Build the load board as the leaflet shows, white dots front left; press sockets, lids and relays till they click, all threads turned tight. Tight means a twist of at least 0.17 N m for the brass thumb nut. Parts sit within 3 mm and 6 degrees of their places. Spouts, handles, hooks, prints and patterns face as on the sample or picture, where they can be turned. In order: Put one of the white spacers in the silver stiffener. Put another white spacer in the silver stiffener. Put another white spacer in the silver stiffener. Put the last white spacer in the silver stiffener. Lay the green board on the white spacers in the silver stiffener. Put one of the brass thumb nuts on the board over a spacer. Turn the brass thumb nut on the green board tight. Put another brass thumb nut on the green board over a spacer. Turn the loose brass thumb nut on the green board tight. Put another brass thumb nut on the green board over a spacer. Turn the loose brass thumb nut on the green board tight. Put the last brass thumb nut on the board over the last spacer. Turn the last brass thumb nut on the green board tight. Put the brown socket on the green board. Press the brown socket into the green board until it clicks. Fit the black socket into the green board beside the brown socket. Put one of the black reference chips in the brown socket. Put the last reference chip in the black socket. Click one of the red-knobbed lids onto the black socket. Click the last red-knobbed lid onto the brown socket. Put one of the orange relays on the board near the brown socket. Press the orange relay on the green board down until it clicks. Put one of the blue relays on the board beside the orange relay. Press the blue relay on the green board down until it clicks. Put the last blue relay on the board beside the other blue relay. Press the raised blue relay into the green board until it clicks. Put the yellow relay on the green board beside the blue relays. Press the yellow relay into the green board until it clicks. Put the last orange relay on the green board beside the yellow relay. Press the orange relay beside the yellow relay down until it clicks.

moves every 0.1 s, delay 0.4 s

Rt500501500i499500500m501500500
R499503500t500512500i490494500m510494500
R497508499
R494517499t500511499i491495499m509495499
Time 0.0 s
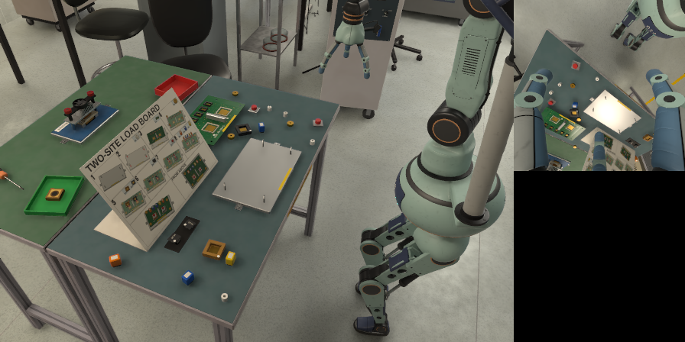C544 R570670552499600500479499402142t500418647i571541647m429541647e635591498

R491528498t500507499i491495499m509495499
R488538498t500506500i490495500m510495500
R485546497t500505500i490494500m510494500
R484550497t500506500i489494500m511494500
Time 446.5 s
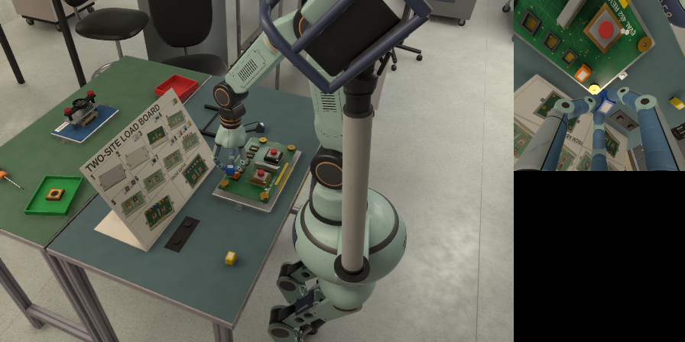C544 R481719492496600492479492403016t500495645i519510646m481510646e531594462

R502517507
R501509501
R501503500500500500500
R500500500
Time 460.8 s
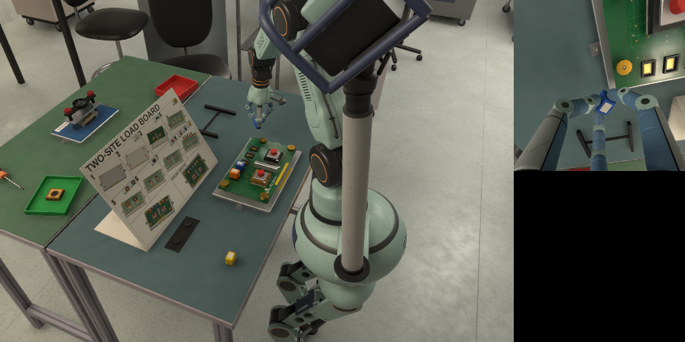C544 R500727550499600499414498449018t500494645i520511646m480511646e523604491

R488503462499480502500t500505498i489495495m511496496
R491505471499484501500
R495506482499490501500
R497506490499495501500
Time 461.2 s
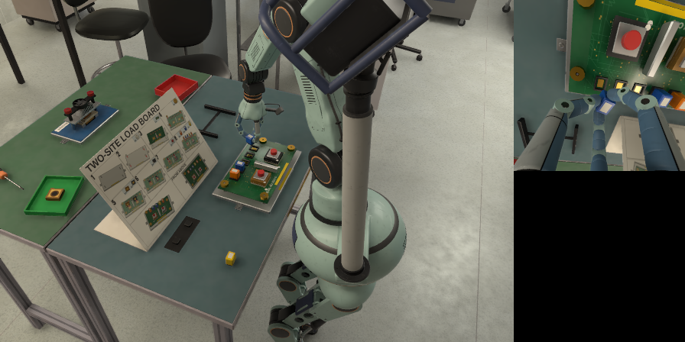C544 R493727528498600497442497419018t500494645i520511646m480511646e523599479

hold
R500501499
hold
hold
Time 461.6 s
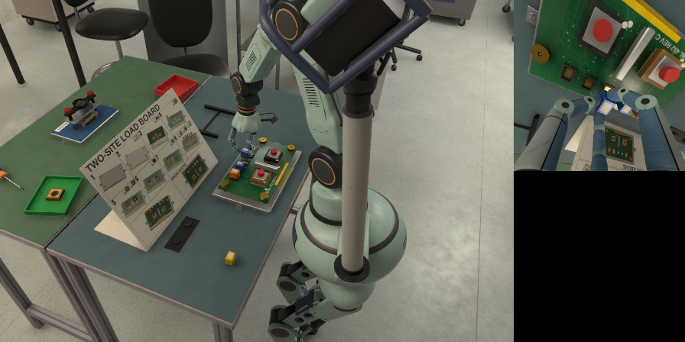C544 R490729517497600497460496408018t500494645i519511646m480511646e523598476

hold
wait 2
R500501500
R500504500
R500506500
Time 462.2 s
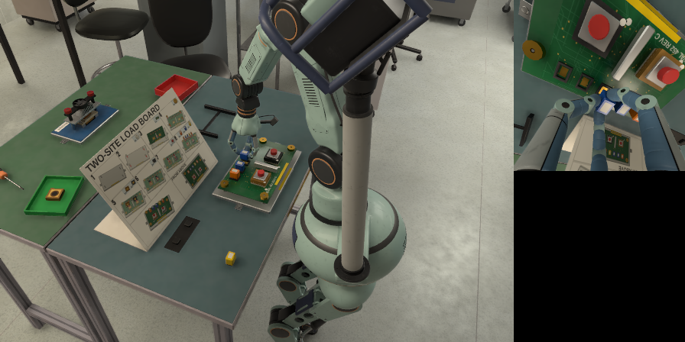C544 R490730516497600496461495408018t500494645i519511646m480511646e522599476

R500505500
R500505500
R500505500
R500504500
Ri488496496
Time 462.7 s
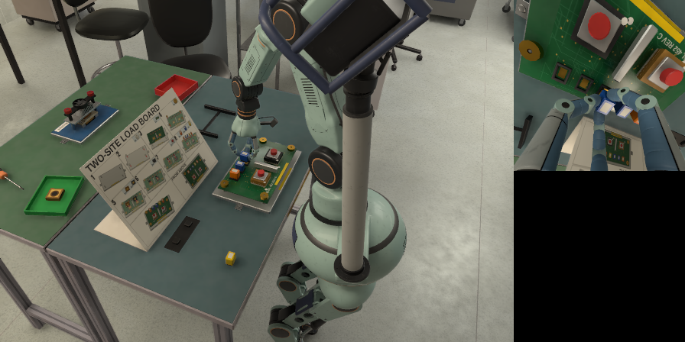C544 R490732516497600496461495408018t500494645i519511646m480511646e521599477

R500503500500501500500
hold
R500500500500500500500
hold
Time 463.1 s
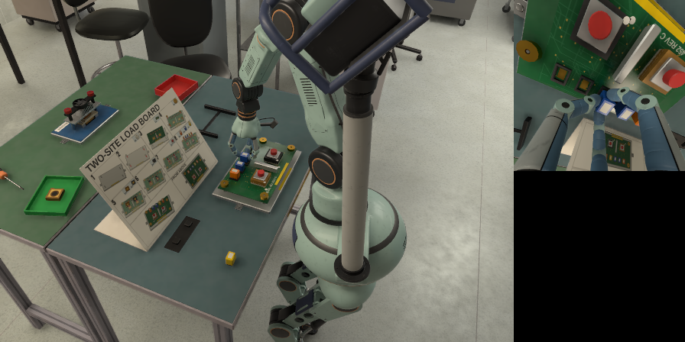C544 R490733516497600496461495408017t500494645i519510646m481511646e521600478

hold
hold
hold
hold
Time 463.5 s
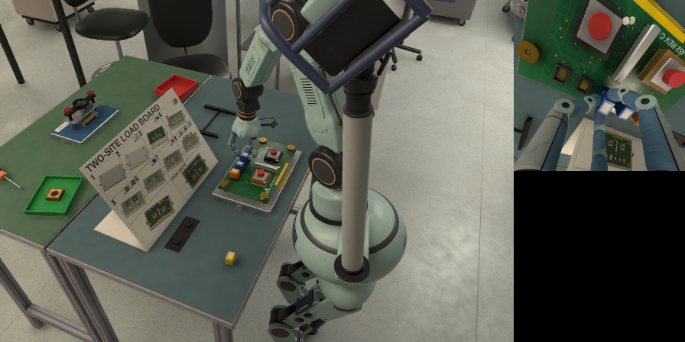C544 R490732516497600496460495408018t500494645i520511646m480511646e521600478

Rt500504498i488497495
Rt500502499i494498498m505498498
R500500500t500499500i501500500m499500500
Rt500498500i502501500m498501500
R500500500t500496500i504502500m497502500
Rt500480500i510506500m490506500
R500499500t500481501i509506500m490506500
R500495500t500485501i504503500m495503500
R500491499i497499500m502499500
R499489498i495498500m506497500
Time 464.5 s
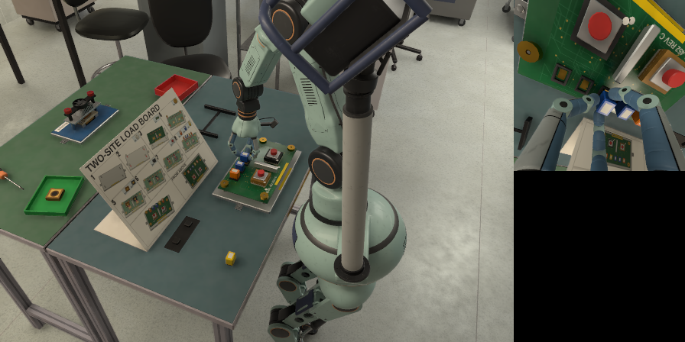C544 R490732516497600496460495408028t500488646i524513646m476513646e521600477

R498488496502500499500t500499500i496498500
R497491494503500498500
R497495494503500498500
R498498497
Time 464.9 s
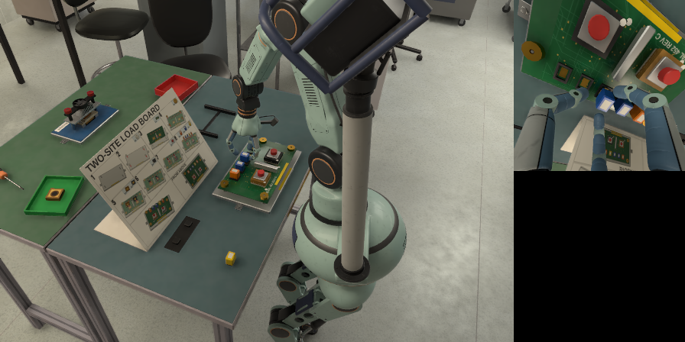C544 R490729516497600496460495408043t500473647i526515646m473515646e523598475

R499500499
hold
Rt500505500i496498500m503498500
hold
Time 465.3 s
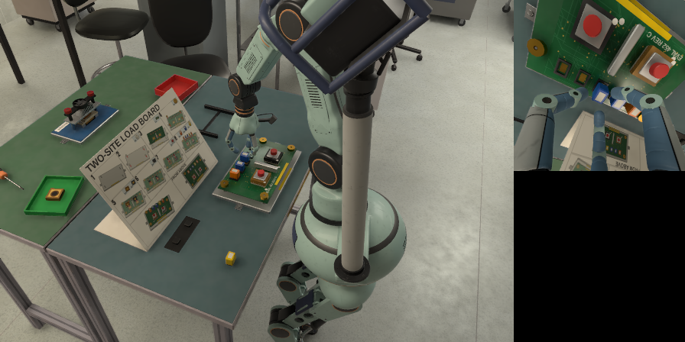C544 R489726514499600500460500408040t500472647i524514646m476514646e525597471

Rt500505500i496498500m504498500
Rt500505500i496498500m504498500
Rt500505500i496498500
Rt500505500i496498500m504498500
Rt500505500i496498500
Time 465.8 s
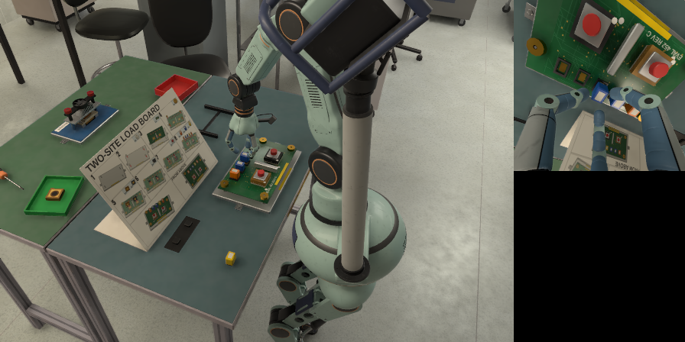C544 R489726514499600500460499408033t500477647i521512646m478512646e525597472

Rt500505500i496498500m504498500
Rt500505500i496498500m504498500
Rt500505500i496497500
Rt500505500i496497500m504498500
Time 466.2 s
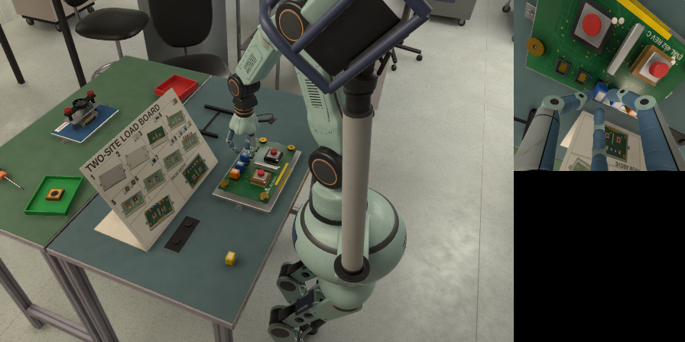C544 R489726514499600500460499408023t500482647i517510646m482510646e525597472

Rt500505500i496497500m504498500
Rt500505500i496498500m504498500
Rt500505500i496498500m504498500
Ri496498500m504498500
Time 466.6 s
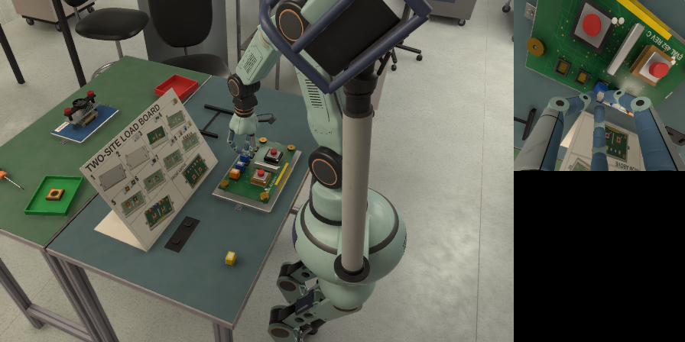C544 R489726514499600500460499408011t500489647i512507647m487508646e525597472

Ri495497500m504498500
Ri495497500m504497500
Rm505497500
Rt500504498i496497497m503498498
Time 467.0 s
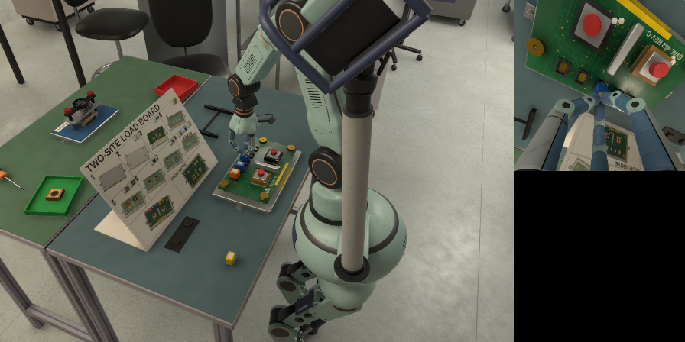C544 R489726514499600500460499408003t500494647i509505647m490506646e525597472

Rt500506497i493496495m505497496
Ri493496496m505497497
Rm505497497
R500501499
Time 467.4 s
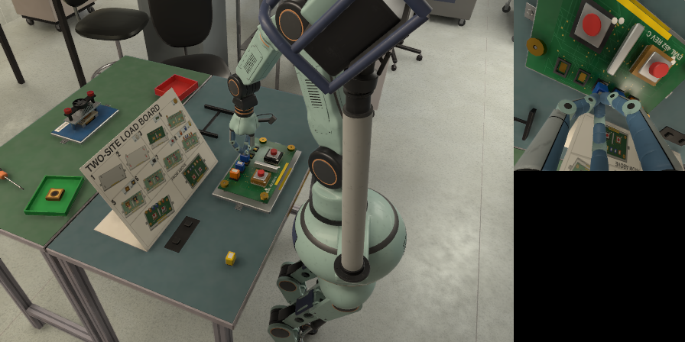C544 R489726514499600500460499408000t500494648i507504648m493505647e525597472

R500503499
R500503499
R500503500
R500504500t500505497
R500504500
R500506500t500508495i489493493m510494494
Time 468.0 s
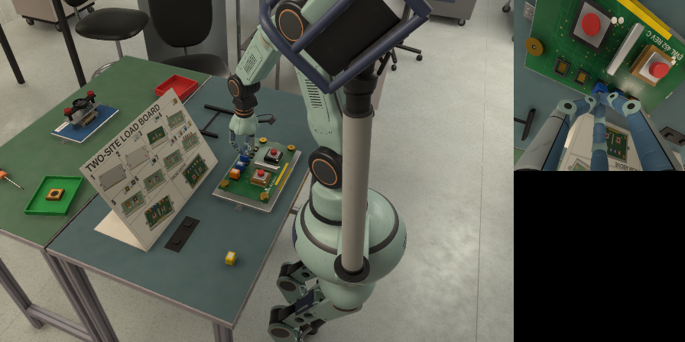C544 R489727513499600500460500408000t500494647i507504648m493505647e524597472

R500507501t500513494i484490490m514491491
R499508501t500513494i484490490m515491491
R499510501
R500511500m514491491
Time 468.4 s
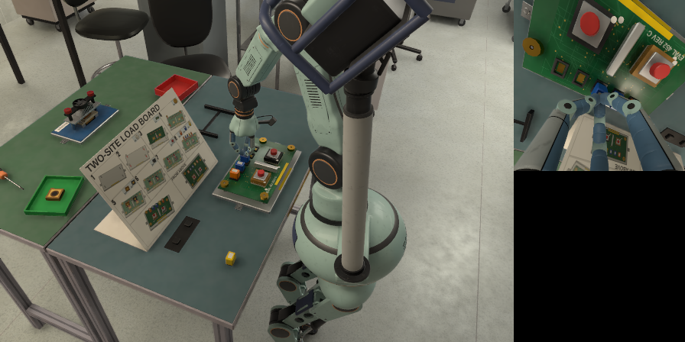C544 R489728513499600500460499408000t500494647i506504648m493505647e524597472

R500512499t500512493
hold
hold
R500505500
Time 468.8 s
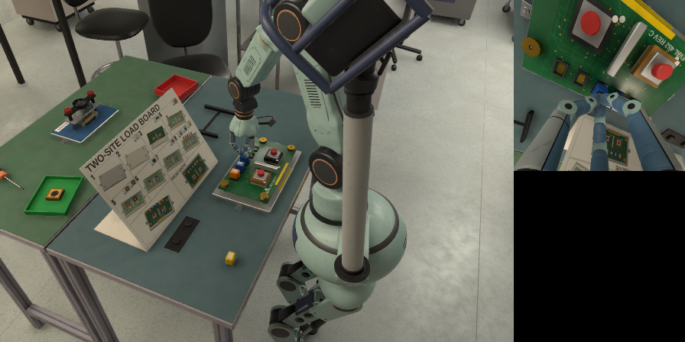C544 R489729514499600500460500408000t500495647i506504647m494504647e523598473

R500501500t500507495i490493493m510494493
R500497500t500499498i498498497m502498497
R500493498500501500500t500494500i504501500m497501500
R498490491500504500500t500494500i504502500m496502500
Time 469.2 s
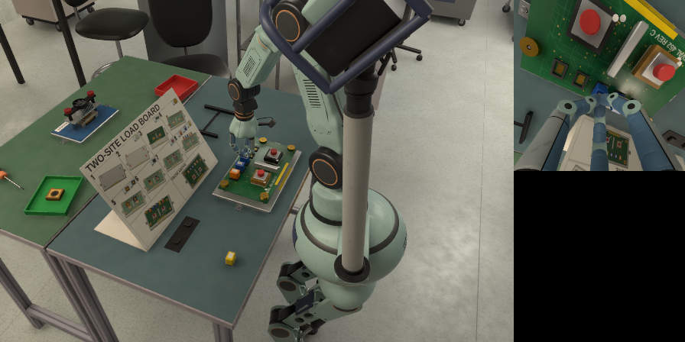C544 R489729514499600500460500408000t500495647i505504647m494504647e523598473

R497491481500508500500t500493501i506503501m495503501
R494494469500513500500t500484500i515509500m486509500
R492496459500518500500t500483500i515509500m485509500
R491498451499522500500
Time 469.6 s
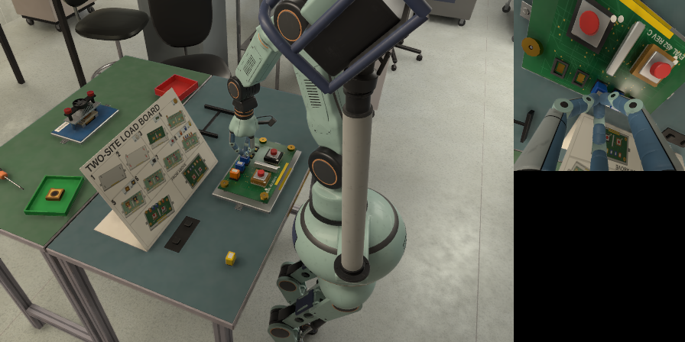C544 R488727512499600500458500409004t500490646i508505646m491505646e525597471

R490499446499524500500
R489500443499525500500
R490500443499525500500
R492500443499525500500
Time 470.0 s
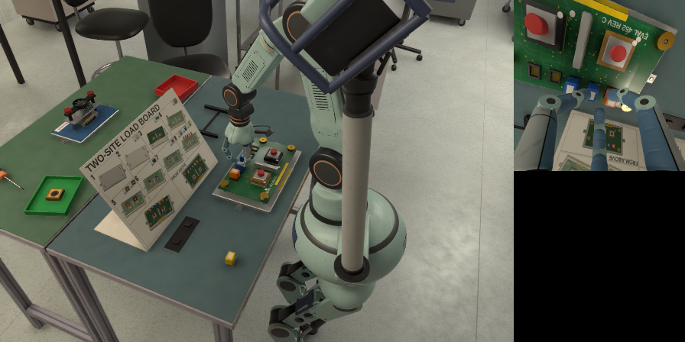C544 R485725495500600500436500423037t500473647i522513647m478513646e529594463

R494500442499525501500
R497500442499525501500
R499500442498526500500
R501500441498526500500
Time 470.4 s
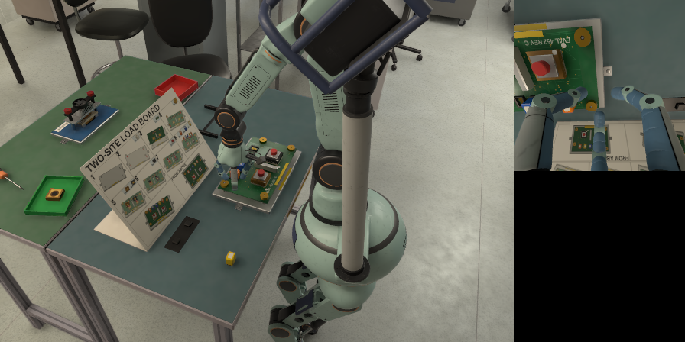C544 R481725470500600501412501453042t500471647i525514647m475515646e532593458

R503501441499525500500
R505502443499524500500
R506505446498523500500
R505512456498519500500
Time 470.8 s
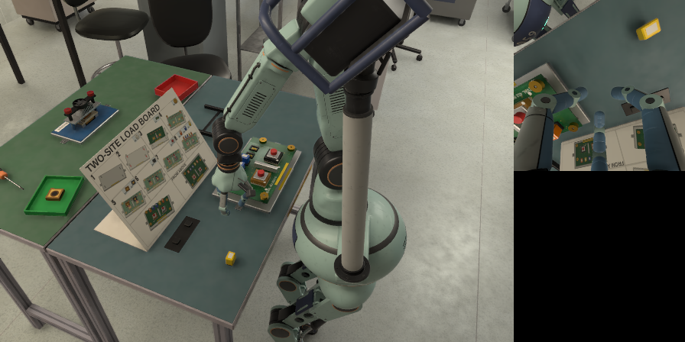C544 R480725444500600501400500490042t500471647i525514647m475515646e532593455

R504518468499514500500
R503518482499508500500
R501514492
R500507498499501500500
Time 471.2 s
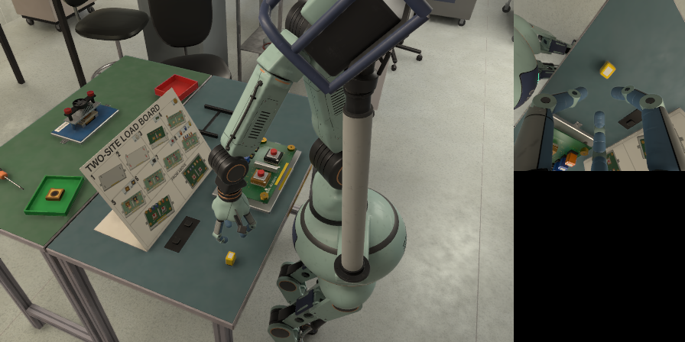C544 R482727422500600501403500523042t500471647i525514647m475515646e526595449

R500502500
hold
hold
hold
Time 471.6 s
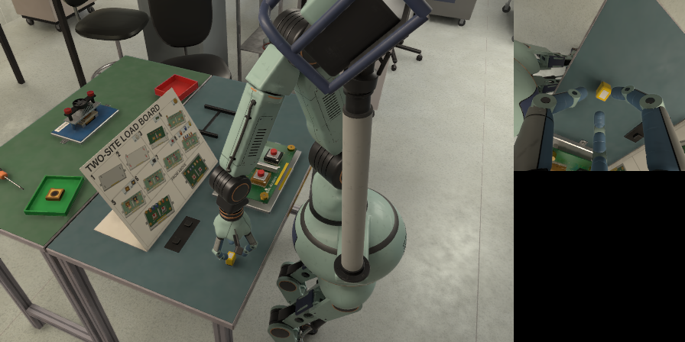C544 R483733417500600500405500531042t500471647i525514647m475515646e520597445

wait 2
R500504500
R500509500
R500513500
R501515500
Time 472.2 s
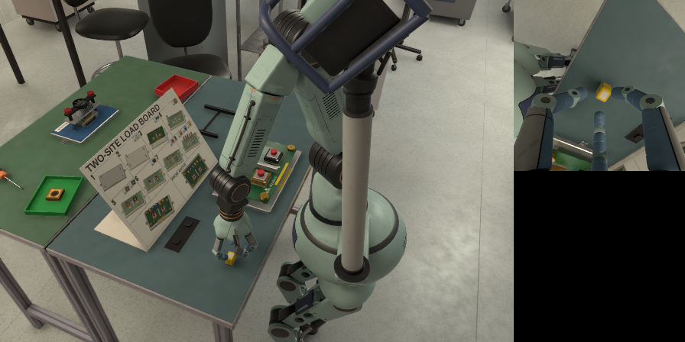C544 R483733417500600500405500531042t500471647i525514647m475515646e520597445

R501514500
R500510500
R500505500
hold
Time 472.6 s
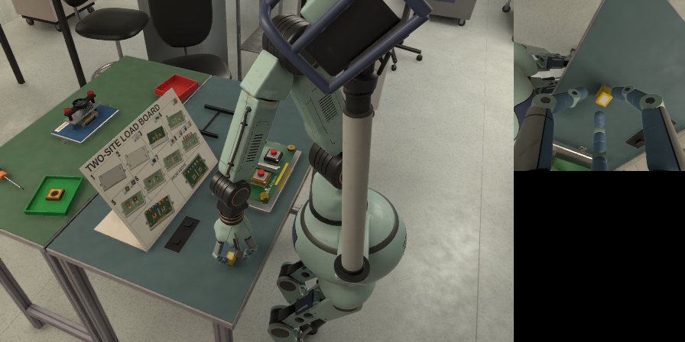C544 R483738417500600500405500531042t500471647i525514647m475515646e515599442

hold
Rt500505500i495497500m503498500
hold
Rt500505500m503498500
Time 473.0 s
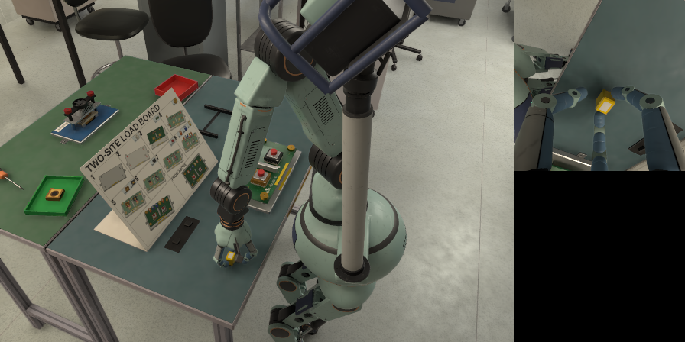C544 R483741417500600500405500531042t500471647i525514647m475515646e513601441

Rt500505500i495497500m503498500
Rt500505500i495497500m504498500
Rt500505500i499500500m499500500
Rt500505500m499501500
Rt500505500
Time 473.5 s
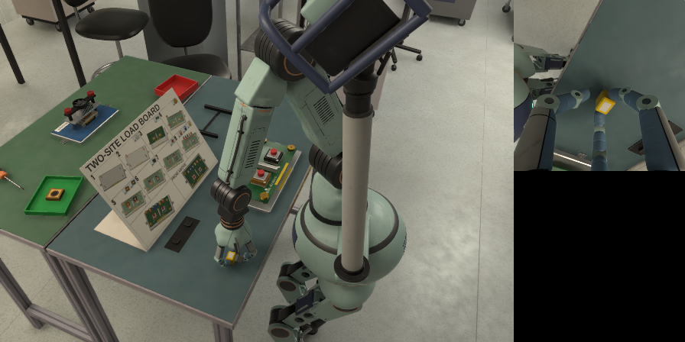C544 R483741417500600500405500531033t500476647i521512647m478513646e513601441

Rt500505500
Rt500505500
Rt500505500
Rt500505500
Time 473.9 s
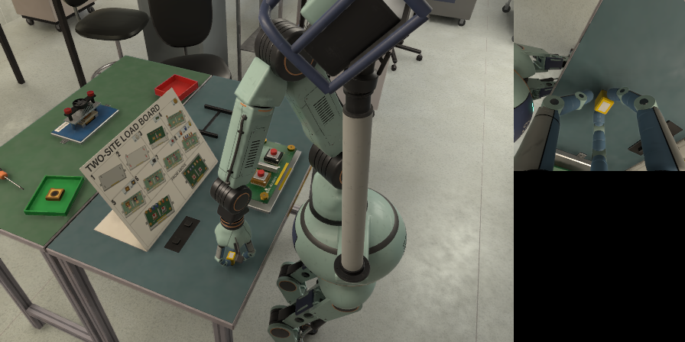C544 R483741417500600500405500531028t500482647i520511647m477513647e513601441

Rt500505500
Rt500505500
Rt500505500
Rt500502499i495497498m504498499
